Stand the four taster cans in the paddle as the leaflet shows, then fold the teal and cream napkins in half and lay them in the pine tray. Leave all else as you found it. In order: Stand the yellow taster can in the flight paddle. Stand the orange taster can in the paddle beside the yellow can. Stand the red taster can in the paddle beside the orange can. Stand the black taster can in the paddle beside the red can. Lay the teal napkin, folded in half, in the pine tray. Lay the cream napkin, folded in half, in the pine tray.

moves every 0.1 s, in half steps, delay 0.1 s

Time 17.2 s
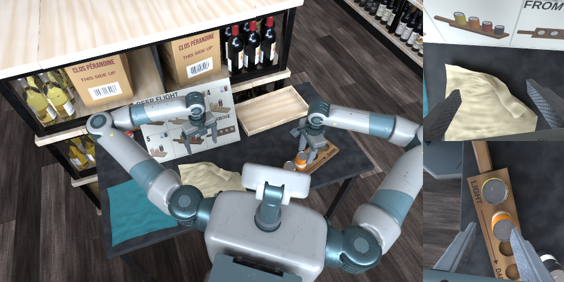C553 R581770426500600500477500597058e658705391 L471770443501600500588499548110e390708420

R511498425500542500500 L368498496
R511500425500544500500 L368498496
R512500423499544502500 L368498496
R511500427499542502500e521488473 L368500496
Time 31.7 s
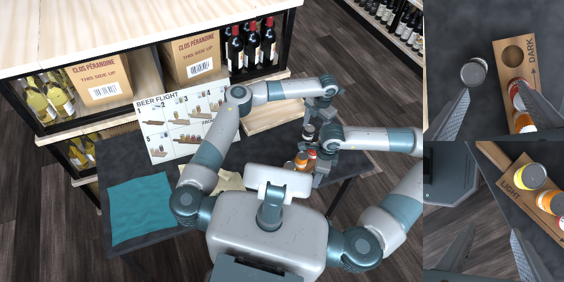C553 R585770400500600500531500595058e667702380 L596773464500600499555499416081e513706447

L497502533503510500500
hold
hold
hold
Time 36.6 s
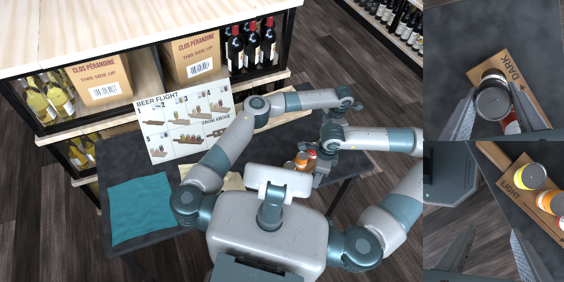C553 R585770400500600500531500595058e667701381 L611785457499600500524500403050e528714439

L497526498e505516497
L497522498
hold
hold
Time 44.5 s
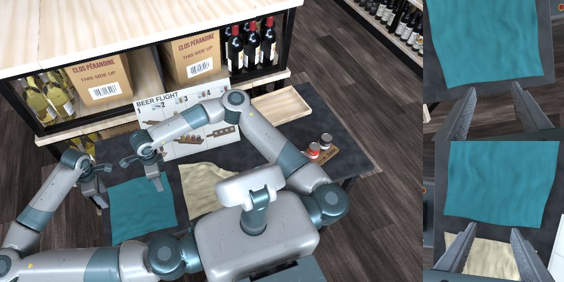C553 R432767399500600500471500596058e510698433 L380767384500600500529500404058e352712305

hold
hold
hold
hold
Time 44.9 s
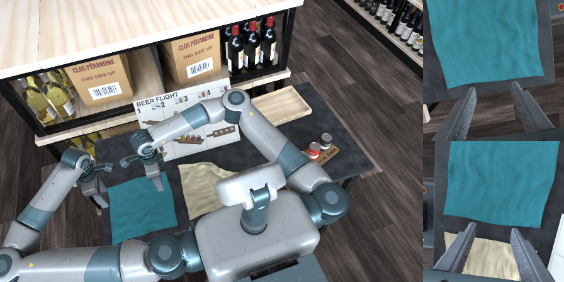C553 R432767399500600500471500596058e511698433 L380767384500600500529500404058e352712305

hold
R503508500 L503508500
R501524498 L502522497
R500550497 L502550497
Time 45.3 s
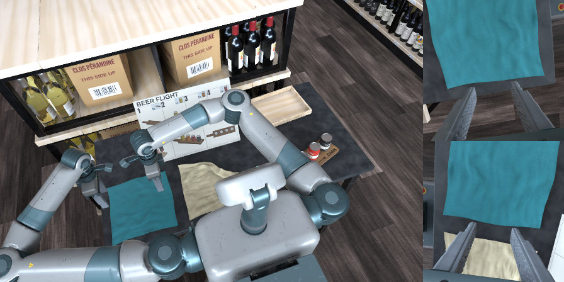C553 R432768399500600500472500596058e511698433 L380768384500600500529500404058e352712305

R498576499500498500500 L501574498500498500500
R500598500 L501596498
R499608502 L501608498
R500606500 L502606497
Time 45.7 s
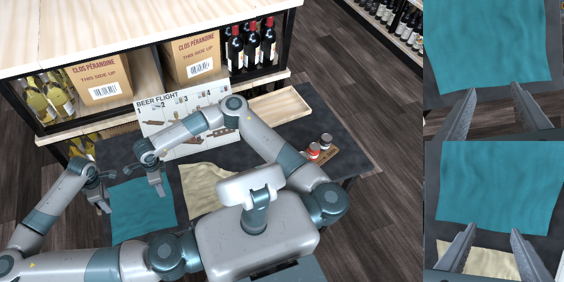C553 R432781400500600500471500596058e510705434 L380781384500600499530499404058e352715304

R501598498 L502596497
R502576497 L502576497
R501556498 L502556497
R502538501 L503536500
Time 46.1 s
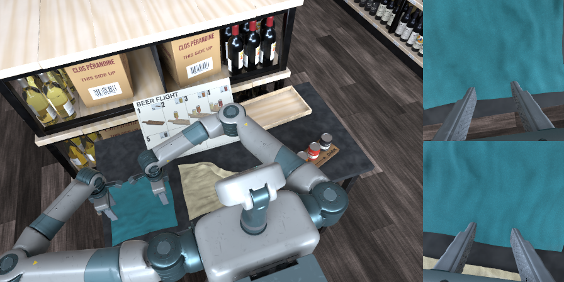C553 R432798399501600500471500596058e508716434 L380798384500600499530499404058e352719305

R503528500500500500492 L503526500502500501491
R503516500 L503514500
R501508498502500501492 L502508497500500500492
L502506497
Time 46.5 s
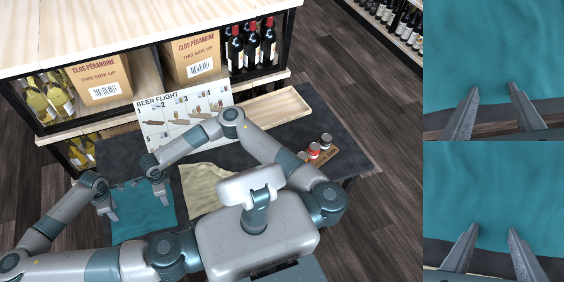C553 R432802399501600500471500596042e508719433 L380802384500600500530500405042e352720305

R503506500500500500490 L501508498498500499490
R503508500500500500500
R500508503500500500492 L501510498500500500492
L501508498
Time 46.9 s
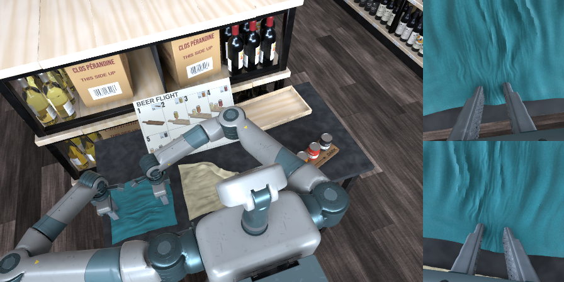C553 R432802399500600500471500596025e508720433 L380802384500600500530500405026e352720305

R502506501502500501490 L502508497500500500490
R502508501
R502508501500500500493 L502510497498500499493
R502508501500500500500 L502508497
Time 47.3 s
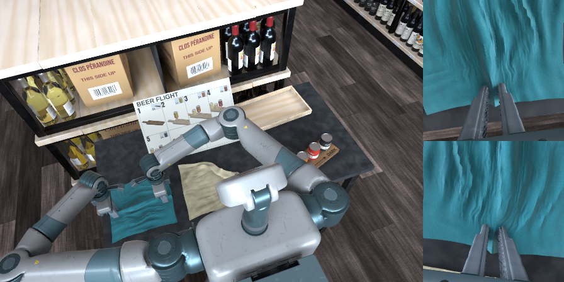C553 R431802399500600500470500596010e508720433 L380802384500600500530500405009e352720305

R503506502500500500495 L501508498498500499495
R503506502502500501495 L501506498
R503504502
R503502502 L500504497
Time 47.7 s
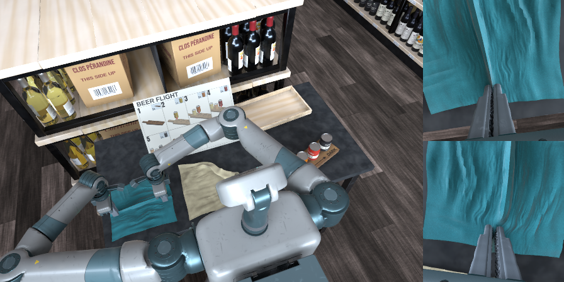C553 R431802399500600500470500595006e508720433 L380802384500600500530500405002e352720305

L500502497
R503500502
R503496502 L500498497
R503486502501500498490 L500488497
R504474501 L501474498
R506464499 L502464497
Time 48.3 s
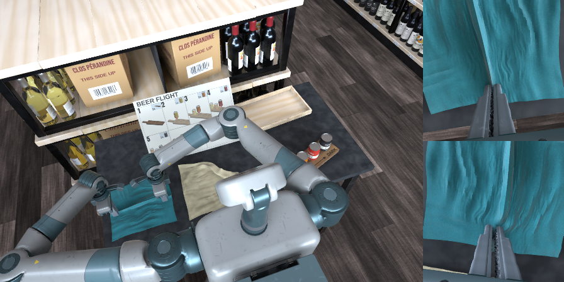C553 R431802399500600500470500595002e508719433 L380802384501600500530500405002e352720305

R506464499 L501460496
R506472499
L500482497
hold
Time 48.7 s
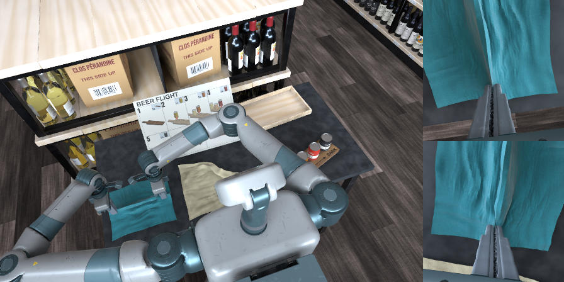C553 R431796399500600500470500595002e508716434 L380796384501600500530500405002e352719304

hold
R504498501
hold
R504490501 L501490498
R504478501 L500478500
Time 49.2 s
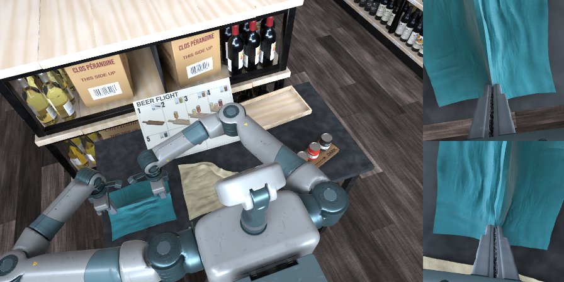C553 R431796399500600500470500595002e508715434 L380796383501600500530499405002e352719304

R504454501 L500454500
R506426499 L498424499e497480500
R506400499 L500398497e500476500
R507382498 L500382497e502472504
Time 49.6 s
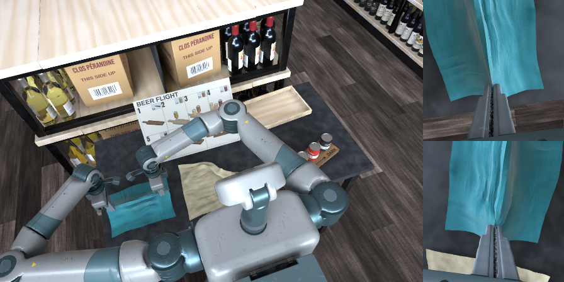C553 R431788399500600500470500595002e509712434 L380788384501600500530500405002e352718304

R512376501 L504376501e500474513
R519376508 L512376507e499472527
R536388518 L530388516e500468548
R561408533 L555406528e500472568
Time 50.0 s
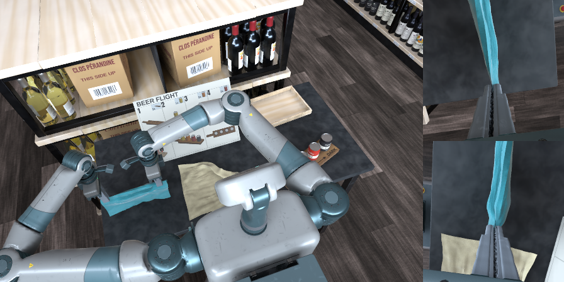C553 R432767400499600500470500595002e511700434 L381767384501600500530500405002e352713305

R584436545 L578434540499498502500e502472588
R602464557498498499500 L596462550e505476601
R612484562 L605482557499498502500
R615494564500498497500 L610494558499498502500
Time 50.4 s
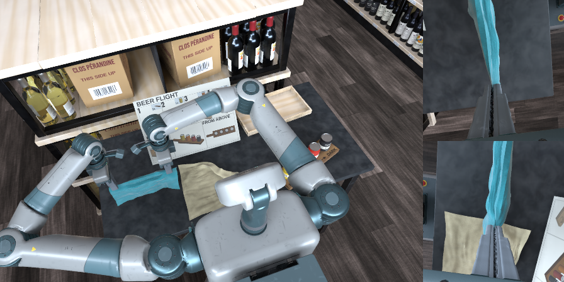C553 R445757408499600500469500595002e522693440 L394757392501600500531500405002e352708318

R615496564 L610496558
R614498562502498497500 L609496555500498500500
R614498562 L609496555500496500500e536480620
R616498563501496498500 L611498556e541480619
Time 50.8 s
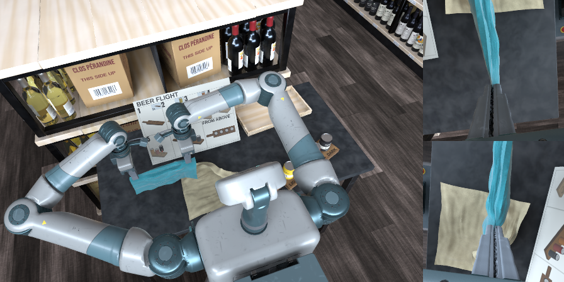C553 R464757419499600500468500595002e542694448 L413757402501600500532500405002e356705338

R615498564 L611498556e550480621
R615498564500498497500 L610498558e559482620
R615498564 L610498558502498501500
R616498563501498496500 L610498558
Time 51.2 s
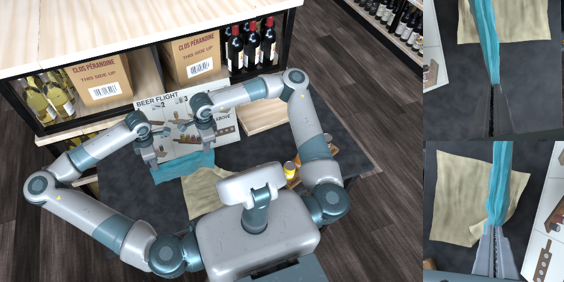C553 R482757430499600500467500594002e562695453 L432757412501600500533499406002e364701359

R616498563 L611496556500496500500
R616498563 L611496556
R615500564501498498500e617510490 L611498556
R615500564501496498500 L610498558500498503500
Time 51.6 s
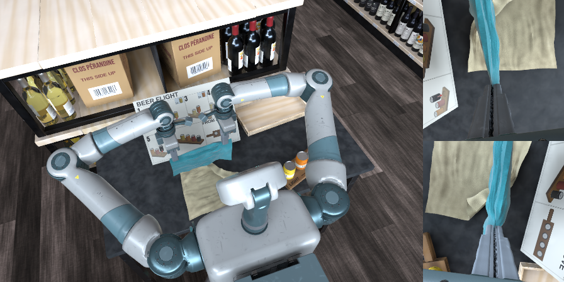C553 R501757440499600500466500594002e582698453 L451757423501600499535499406002e376699378

R615498564 L610498558
R614498562 L608498557502496501500
R612498562500498497500 L606498555
R607498558 L600498553e593494566
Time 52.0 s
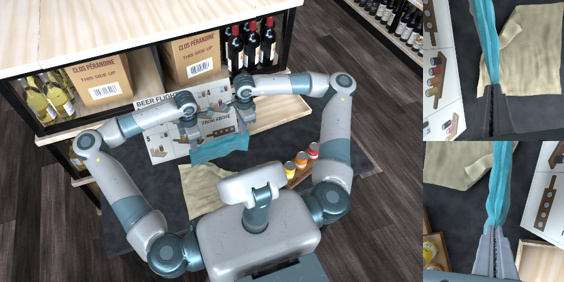C553 R520757452499600500464500593002e602700450 L470758433500600499536499407002e392698393

R590498550 L587498545e585492554
R570498537502498497500 L564498532
R544498522 L538496520500498500500
R523496510
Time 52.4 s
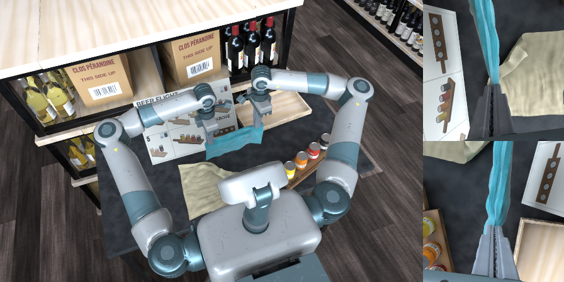C553 R534758460499600499463500593002e616703445 L484758441500600500537499407002e406697403

hold
hold
hold
hold
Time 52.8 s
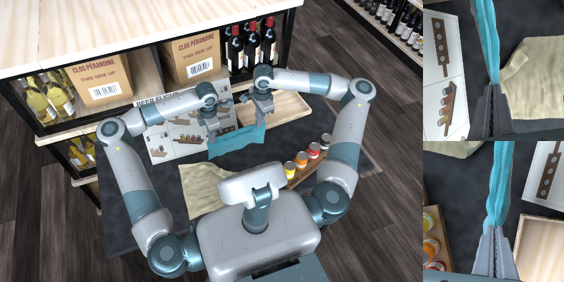C553 R535757461499600500463500593002e618703444 L485758442501600500537499407002e409697404

hold
R501498498
B500497500
B501488500
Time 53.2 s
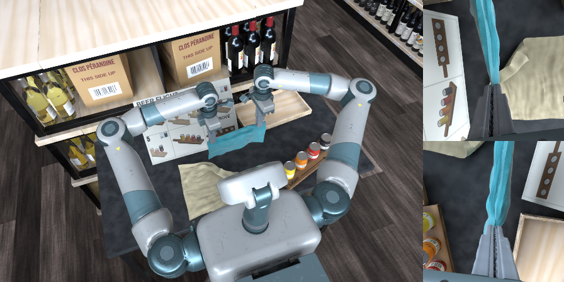C553 R536758461499600500463500593002e618703444 L486758442501600500537499407002e409697405

B503476501
L504498498 B505463501
B506453501
B506445501
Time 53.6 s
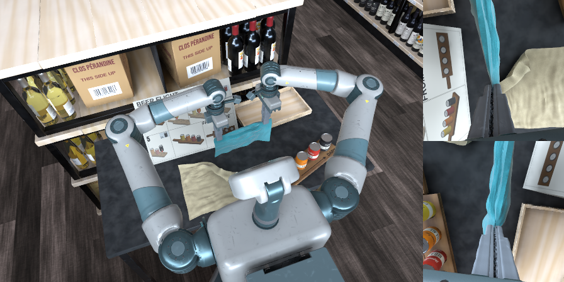C553 R545757465500600500463500593002e626703448 L495758446502600500537499407002e417697408

B507440501
L497496495500500503500 B507437501
B507437501
B507438501
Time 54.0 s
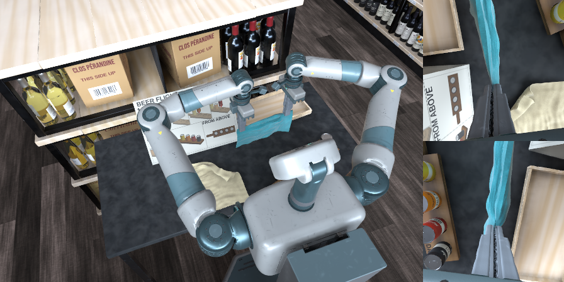C553 R570758477500600500462500593002e649703459 L520758457501600500538500407002e440697418

B507441501
B506448501
B505456501
B504466500
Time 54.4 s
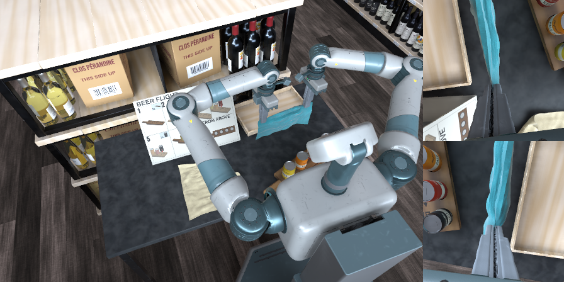C553 R592758487499600500462500593002e672703470 L543758468500600500538500407002e463697429

B503478500
B501490500
hold
hold
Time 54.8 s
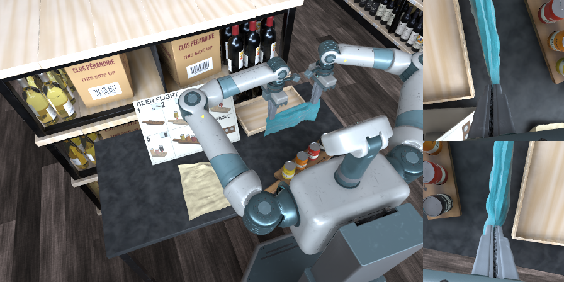C553 R599758491499600500462500593002e681703475 L550758471501600500538500408002e472697433

hold
hold
hold
hold
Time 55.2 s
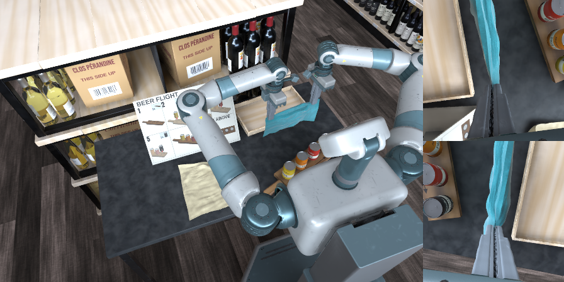C553 R599758490500600500462500593002e681703475 L549758470501600500538500408002e473697433

hold
hold
R498498496500500500500 L498498496500500500500
R500498497
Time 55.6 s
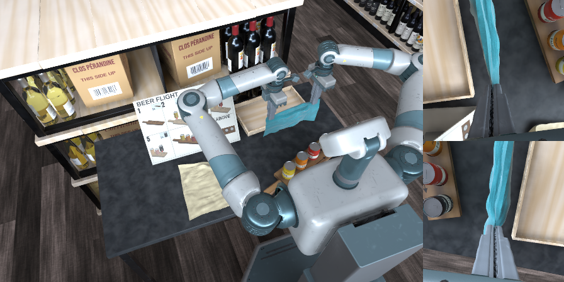C553 R599758490500600500462500593002e682703475 L549758471501600500538500408002e473697433

hold
hold
hold
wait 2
R497504508 L493504505
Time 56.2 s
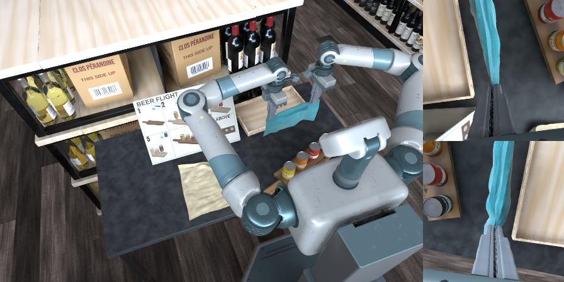C553 R599758490499600500462500593002e682703475 L549758471501600500538500408002e473697433

R492512519 L489512517
R486526540501502498500 L482526539499502502500
R480536558 L477536556
R477542566 L472542565500502503500
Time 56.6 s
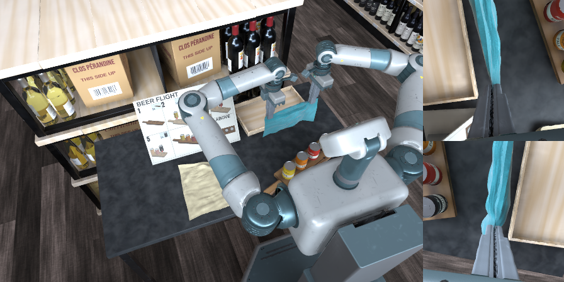C553 R597761494499600500463500593002e680704475 L548761475501600500538499407002e473698433

R475542567 L472542565499502504500
R474538566 L471540563
R475538564 L470538561499500507500
R475540564 L470538561499500507500
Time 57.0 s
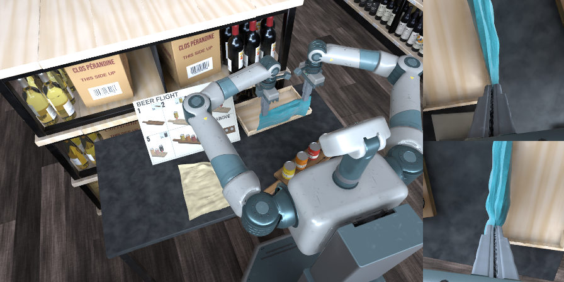C553 R593768506500600499463501593002e674708478 L544768487499600499537499407002e476704436

R475542564 L470540561498500509500e536520518
R476542560 L473542557e538518520
R477540556 L474540556499500507500
R478542551 L475540551499500507500
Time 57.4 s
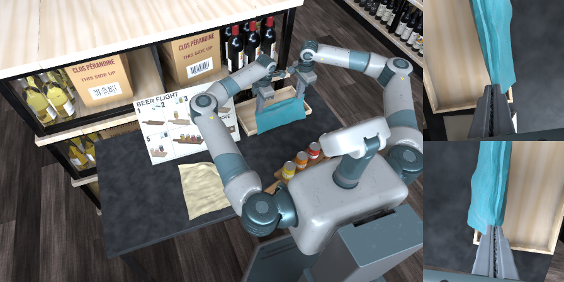C553 R589775517499600499463501593002e667712481 L540776497496600497537499407002e481707439

R479542550 L476540547498500509500
R481544551 L476542547499500507500
R480544548 L476542547499500507500
R480544548 L476544547499500507500
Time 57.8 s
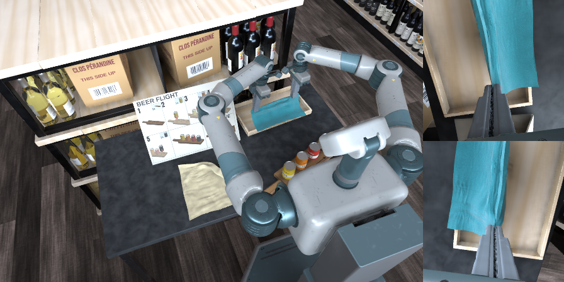C553 R585783526499600499463500593002e660716483 L536783506492600496537499407002e488711442

R480542548 L477544546
R483540545 L479540542499500504500
R484538540 L480536538
R484536536 L483534535500500503500
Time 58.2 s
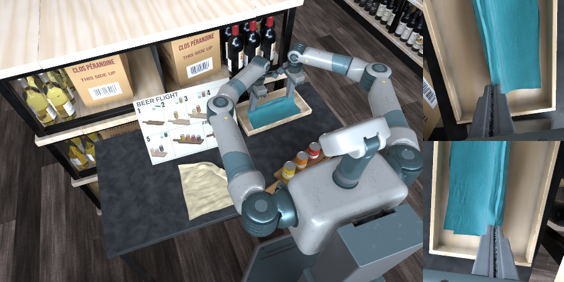C553 R582791534499600499463500593002e652720484 L533791515489599495537499407002e496716444

R486534535 L483532535
R487530530 L484530530
R489522524 L487524523
R493514515 L490514513
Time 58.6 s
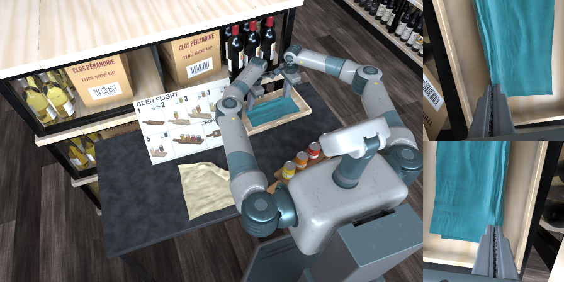C553 R580797541499600499463500593002e645723484 L530797521489599494537499407002e504721446

hold
hold
hold
R498498503 L497498498
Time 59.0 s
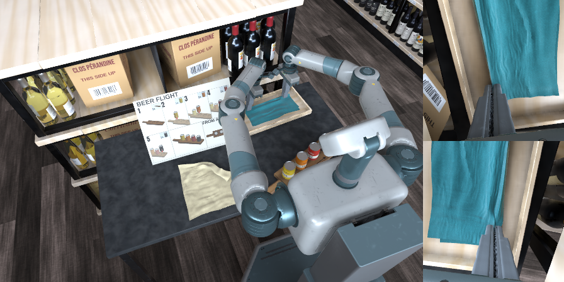C553 R579798542499600500463500593002e643724485 L530798522489599495537499407002e507722446

R495498509
R494498508 L497498498
R496496505 L497498498500500503514
R498496506
